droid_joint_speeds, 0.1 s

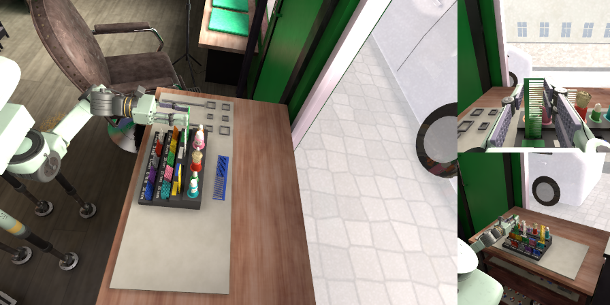R joints -83 81 44 138 130 68 -50, 696 126 190, 100 1 0, 1 -100 1, 35. Torso joints 423. Base. Camera 767 -429 798, 11 57 -81, 99 4 16

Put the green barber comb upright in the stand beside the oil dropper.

[-0.01, -0.03, 0.02, 0.03, 0.03, 0.00, 0.00, 0.77, 0.000, 0.000, 0.000, 0.00]
